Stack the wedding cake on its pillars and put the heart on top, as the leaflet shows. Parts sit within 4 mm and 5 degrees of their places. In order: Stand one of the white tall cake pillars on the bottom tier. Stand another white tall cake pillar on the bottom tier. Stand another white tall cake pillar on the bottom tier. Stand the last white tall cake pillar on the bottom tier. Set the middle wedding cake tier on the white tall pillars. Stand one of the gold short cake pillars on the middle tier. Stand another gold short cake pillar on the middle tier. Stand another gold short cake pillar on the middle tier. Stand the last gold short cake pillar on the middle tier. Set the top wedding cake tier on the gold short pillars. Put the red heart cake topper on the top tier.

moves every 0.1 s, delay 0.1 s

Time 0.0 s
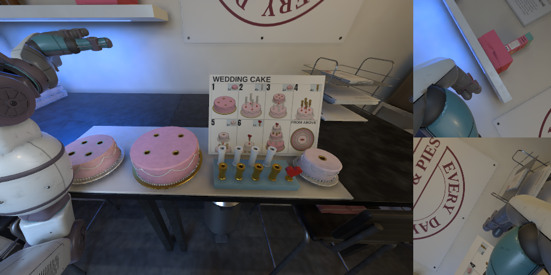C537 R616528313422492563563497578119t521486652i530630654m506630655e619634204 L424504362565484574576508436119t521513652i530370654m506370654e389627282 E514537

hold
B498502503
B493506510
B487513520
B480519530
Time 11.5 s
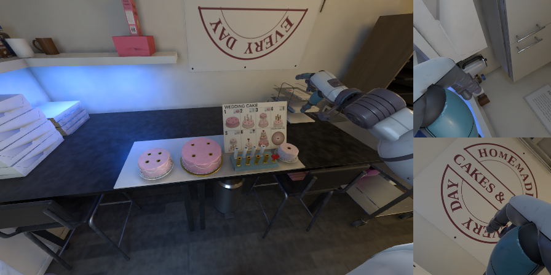C537 R602552397497561579489421561085t521486652i522629653m509554593e665587250 L359509316515484598599509486119t521513652i530370654m506370654e395635250 E482537

R504517490481505531500e501499496
R502516488482506528500e501499496
R500514488482506525500e501499498
R498512488484505523500e501499498
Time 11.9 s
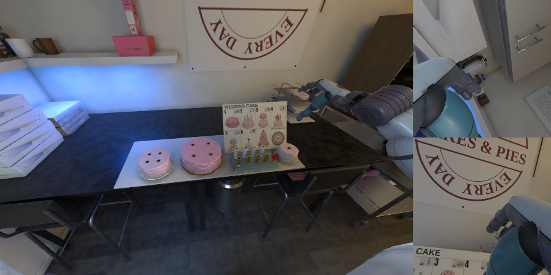C537 R602560392470574561527445579085t521486652i522629653m509554593e665587248 L359509316515484598599509487119t521513652i530370654m506370654e395635250 E482537

R498510488485504521500e501499498
R498509488486504518500e501498498
R498506490488504515500e501498499
R498505491489503513500e501498499
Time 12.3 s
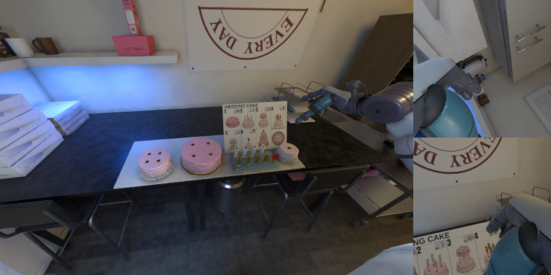C537 R601565385448572546546479586085t521486652i522629653m509554593e665587247 L359508316515484598599509487119t521513652i530370654m506370654e395634250 E482537

R498505492491502511500e500499499
R498503494493502508500e500499500
R499503495495502506500e500498500
R499501497496501504500e501499500
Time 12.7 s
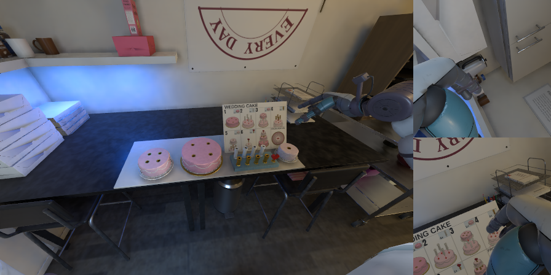C537 R599567382439569540551495586085t521486652i522629653m509554593e665588246 L359509316515484598599509487119t521513652i530370654m506370654e395635250 E482537

hold
R500500500
hold
hold
hold
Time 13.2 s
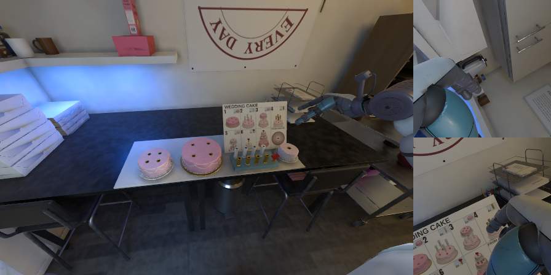C537 R599567381437568538552500586085t521486652i522629653m509554593e665587246 L359509316515484598599509487119t521513652i530370654m506370654e395634250 E482537

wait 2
R499509502t500503501i499490502 L506508505499502501500
R497520505t500506501i500486502 L512517510497505503500
R495532508t500509501i500485501 L519527516496508506500
R493540510t500510500i500488500e498506495 L524533520496510508500
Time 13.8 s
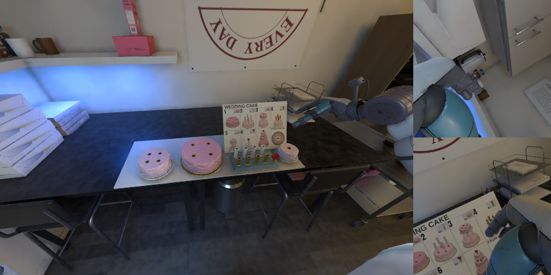C537 R598575383437568538552500586072t522492653i522616654m509554593e665589246 L364515320522488597597513480119t521514652i530370654m506370654e397639245 E482537

R492546511t500511500i500489500e498506495 L527538523495512508500
R492548511t500511500i500489500e498506496 L528539523495512508500
R493548511t500511500i500489500 L528540523495512508500
R493549511t500511500i500489500 L529540524495513508500
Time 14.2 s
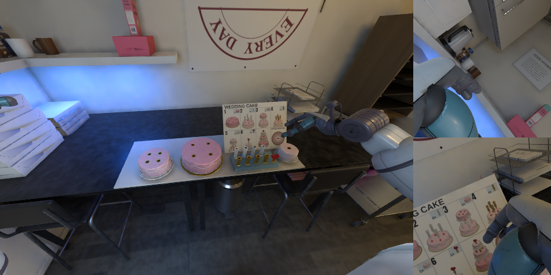C537 R595592388437568537551500586055t522504653i522604654m509554593e664590245 L375530328536497593591521465119t521514652i530370654m506370654e401645236 E482537

R492546511t500511500i500489500 L528538523495513509500
R492544510t500511500i500495500e496508504 L528539524495512509500
R492538508t500511500i500496500e496508503 L528539524495512508500
R494534506t500504500i500501500e495510503 L528540524495513508500
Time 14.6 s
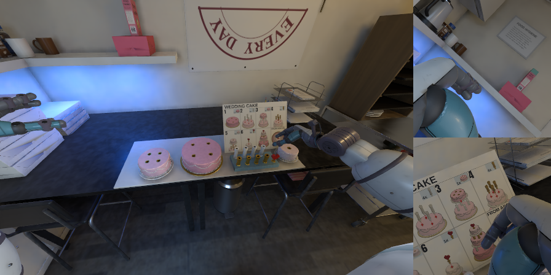C537 R592611392437568537551500586036t522517653i522593654m509554593e663594246 L388547338551509585581529448119t521514652i530370654m506370654e402649224 E482537

R494527504t500504500i501493500m500500498e495510502 L528538523495513508500
R495522502t500499500i500499500m500500499e495509501 L528540524495512508500
R497511501t500503500i500498500e497506500 L529538524495512509500
Rt500503500i500498500e499502500 L529540524495512509500
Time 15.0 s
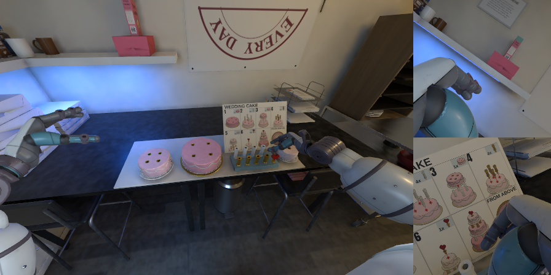C537 R589622394437568538552500586031t522521653i522590654m509554592e660598247 L402566349565524572564534431119t521514652i530370654m506370654e398648216 E482537

Rt500512498i501488498m500500498 L529539524495512508500
Rt500502500i500501500m500500501 L529538525495512508500
L529539525494512509500
Rt500497501 L529539525494512509500
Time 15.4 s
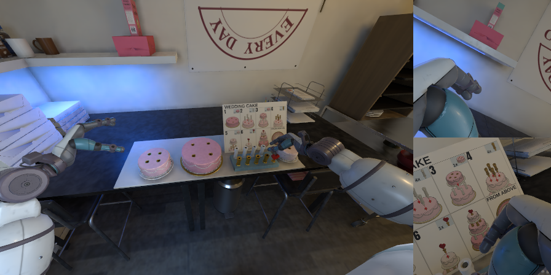C537 R589622394437568538552500586022t522528652i523586654m509554592e660598247 L413581358572535560549535420119t521514652i530370654m506370654e394646216 E482537

L529538525495512509500e494493517
L529538525495512509500
L530538525495512509500
L530538525495512509500
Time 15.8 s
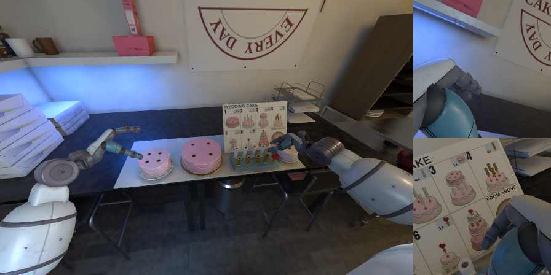C537 R589622394437568538552500586027t521525653i522591654m509554593e660598247 L426597367576549543529534411119t521514652i530370654m506370654e391643222 E482537

L529538525495512508500
L527536523495511508500
L522529519496508507500
L516519513497506505500
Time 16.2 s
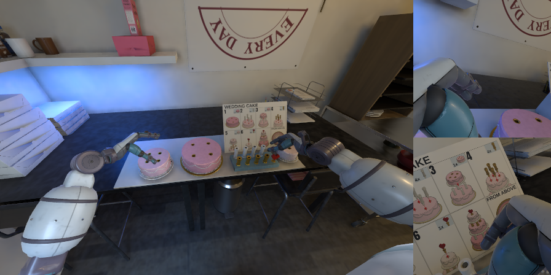C537 R590622394437568538552500586027t521525653i522591654m509554593e661598247 L438613376576560527510530405119t521514652i530370654m506370654e391640233 E482537

R500500500 L508509507
L502503502
hold
hold
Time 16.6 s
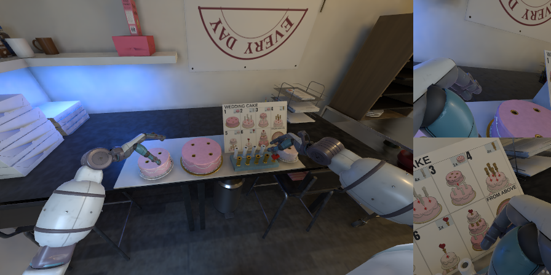C537 R589622394437568538552500586027t521525653i522591654m509554593e660598247 L441617379575563523505528404119t521514652i530370654m506370654e392638238 E482537

R494504504 L500500500
R488508507
R485510509
R485509509
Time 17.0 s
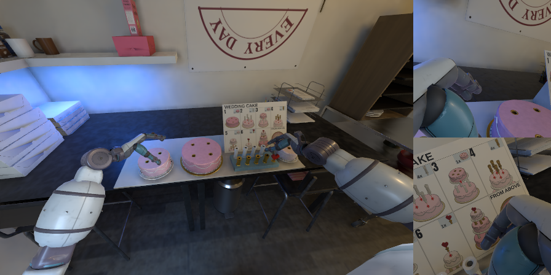C537 R585625396437568538552500586027t521525653i522591654m509554593e659600250 L441617379575563523505528404119t521514652i530370654m506370654e392639238 E482537

R488507507
R491505505
hold
hold
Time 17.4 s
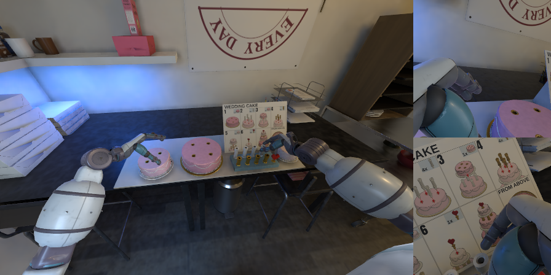C537 R582627399437568538552500586027t521525653i522591654m509554593e657602254 L441617379575563523505528404119t521514652i530370654m506370654e392639238 E482537

hold
Rt500505500i500498500
Rt500506500i500496500
Rt500506500
Rt500505500i500496500
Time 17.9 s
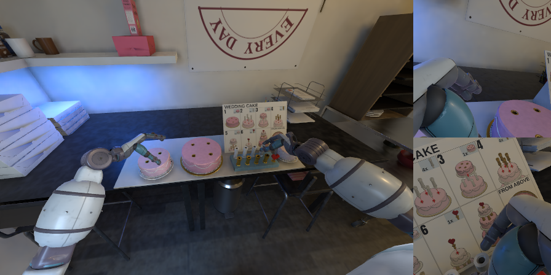C537 R582627398437568538552500586021t522530653i522588654m509554593e657602254 L441617379575563523506528404119t521514652i530370654m506370654e392639238 E482537

Rt500504500i501496500
Rt500504500
Rt499504500i500496500
Rt500504500i500497500
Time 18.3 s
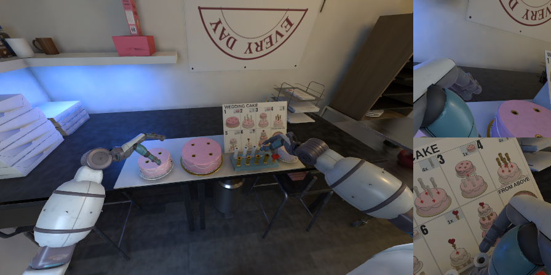C537 R582627398437568538552500586014t522535653i523584654m509554593e657602254 L441617379575563523506528404119t521514652i530370654m506370654e392639238 E482537

Rt500504500i500496500
Rt500504500i500496500
Rt500504500
Rt500502499i500499499
Rt500507498i501494498m500500497
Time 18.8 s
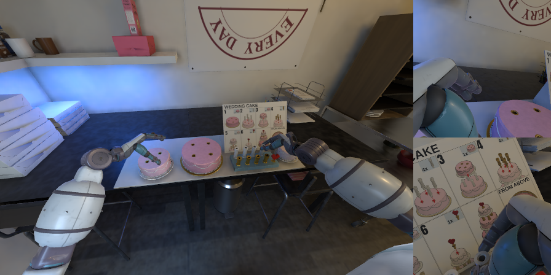C537 R582627398437568538552500586008t522539654i523580655m509554593e657602254 L441617379575563523506528404119t521514652i530370654m506370654e392639238 E482537

Rt501511496i502489497m500499496
Rt501513496i502487497
Rm500500496
Rm500500496
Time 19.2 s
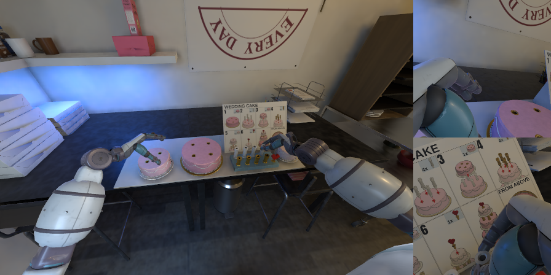C537 R582627398437568538552500586005t521541653i524579654m509553589e657602254 L441617379575563523506528404119t521514652i530370654m506370654e392639238 E482537

Rm500500496
Rm500500496
R500494500
R500485500m500500496
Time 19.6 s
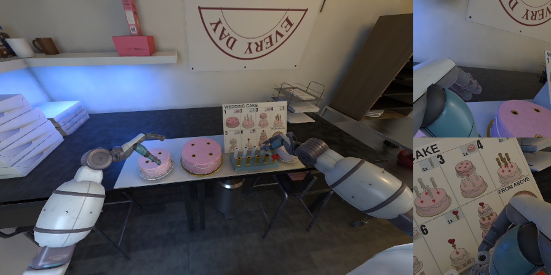C537 R582627398437568538552500586005t521541653i524579654m509554585e657602254 L441617379575563523506528404119t521514652i530370654m506370654e392639238 E482537

R500475500e507486505
R500468500m500501497e508482507
R498460501e508480509
R497452501e508477512
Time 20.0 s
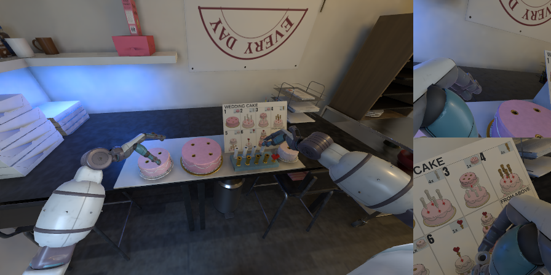C537 R582618398437568538552500585005t521541653i524579654m509554581e659598255 L441617379575563523505528404119t521514652i530370654m506370654e392639238 E482537

R487454500t502511497m500501498e506477518
R468467499e502480526
R457482500e498483531
R456492500e498480531
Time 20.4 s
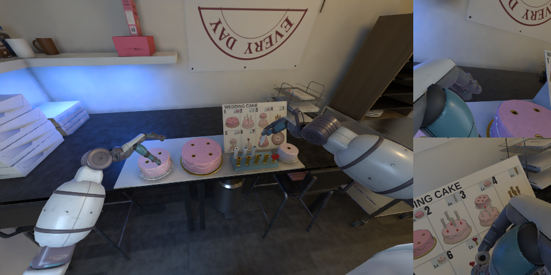C537 R575600398437568538552500585006t521541653i524579654m509555579e661589263 L441617379575563523505528404119t521514652i530370654m506370654e392639238 E482537

R459498500e496484529
R461500499
R461500499e480524525
R460500499
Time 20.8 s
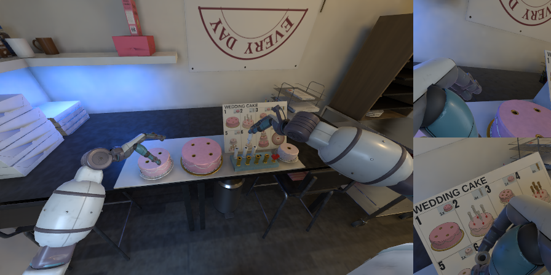C537 R557598398438568538552500585006t522541653i524579654m509556578e659584275 L441617379575563523505528404119t521514652i530370654m506370654e392639238 E482537

R454500499
R448499499
R445501500
R446501502e455532533
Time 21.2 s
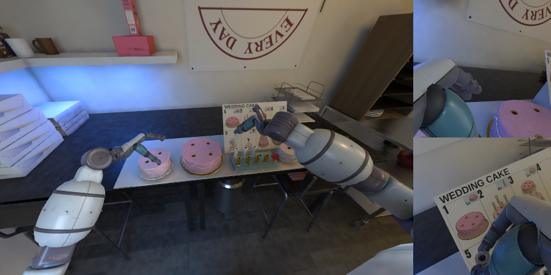C537 R539598398437568538552500585006t522541653i524579654m509556578e645600287 L441617379574563523505528404119t521514652i530370654m506370654e392638238 E482537

R449503504501499500500e456526530
R452504506e456523527
R454506508e456521525
R455505509500500500500e456518523
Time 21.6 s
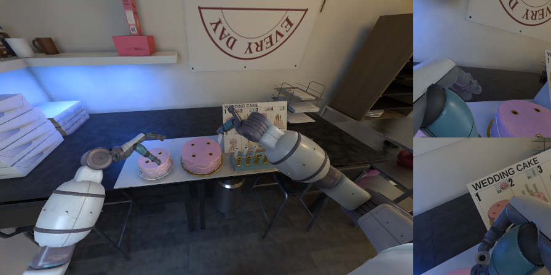C537 R515600400437568538552500586006t522541653i524579654m509556578e622614303 L441617379575563523505528404119t521514652i530370654m506370654e392638238 E482537

R455506509e456516521
R455506509e456513520
R455506508e457512518
R456505508e457510516
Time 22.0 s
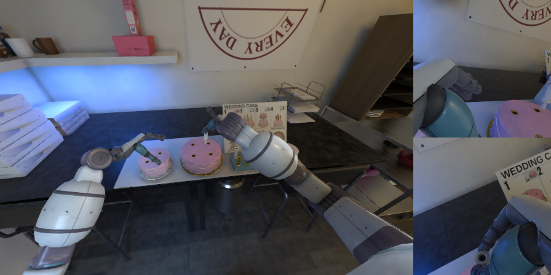C537 R496603404437568537552500586006t522541653i524579654m509556578e603620311 L441617379575563523505528404119t521514652i530370654m506370654e392639238 E482537

R462505507e464507513
R471504506e472504509
R484503503
R494500500
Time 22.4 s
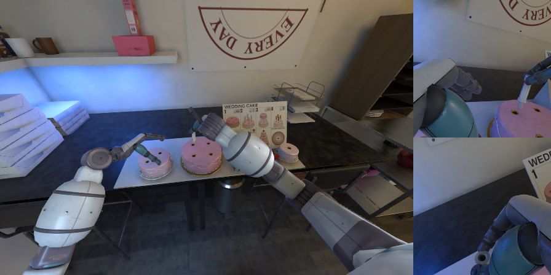C537 R482605406437568538552500586006t522541653i524579654m509556578e592622315 L441617379575563523505528404119t521514652i530370654m506370654e392639238 E482537

hold
hold
hold
hold
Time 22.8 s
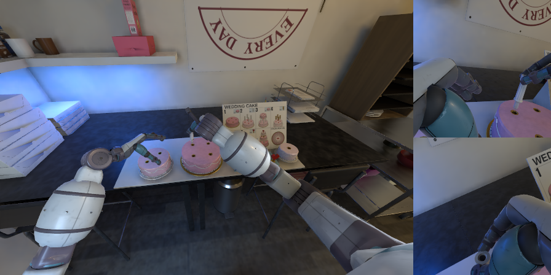C537 R480605407437568538552500586006t522541653i524579654m509556578e591622316 L441617379575563523505528404119t521514652i530370654m506370654e392639238 E482537

R500505500501500498500
R501509499502500497500
R501511499502500497500
R500509500
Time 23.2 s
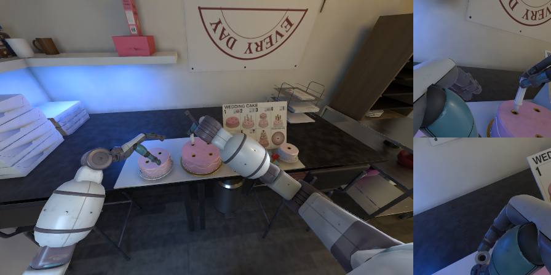C537 R481608406439569539552497586006t522541653i524579654m509556578e591623315 L441617379575563523506528404119t521514652i530370654m506370654e392639238 E482537

R500509500
R500511500
R500512500
R500512500e504502496
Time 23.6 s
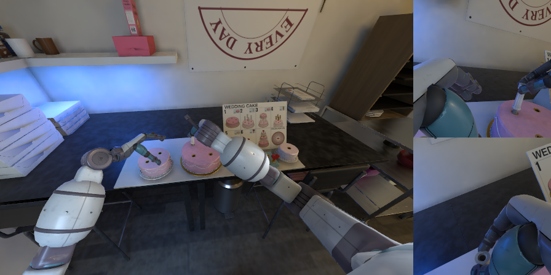C537 R481612407440569539552497586006t522541653i524579654m509556578e592624313 L441617379575563523506528404119t521514652i530370654m506370654e392639238 E482537

R500508499
hold
hold
hold
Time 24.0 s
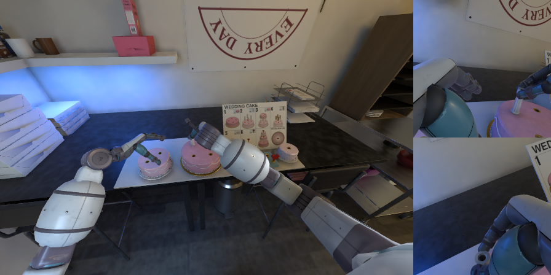C537 R481615406440569539552496585006t522541653i524579654m509556578e592625312 L441617379575563523506528404119t521514652i530370654m506370654e392639238 E482537

Rt502509498i501491498
Rt500503499i500497499
Rt500499500i500501500
hold
Rt500499500i500501500
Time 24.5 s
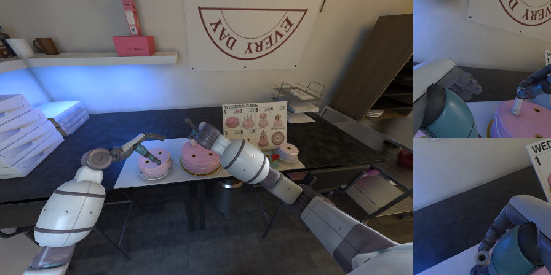C537 R481615406440569539552496586010t522539653i523581654m509556578e592625312 L441617379575563523506528404119t521514652i530370654m506370654e392639238 E482537

Rt500499500
Rt500497500i500503500
Rt500492500i499506500m500499504
Rm500499507
Ri500502500m500501509
R501498500t500497500i500501500m500500508
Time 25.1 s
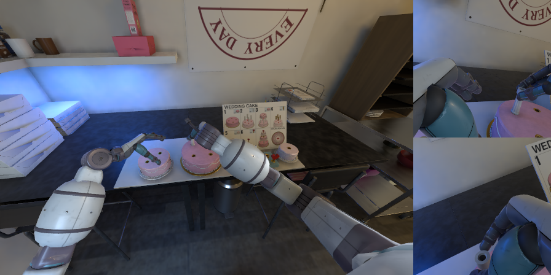C537 R481615406440569539552496586019t522532653i522587654m509554583e592625312 L441617379575563523506528404119t521514652i530370654m506370654e392639238 E482537

R504491498t500495500i500503500m500500507
R510483496t500495500i499504500m500499505
R522482493
R534487491e533490492
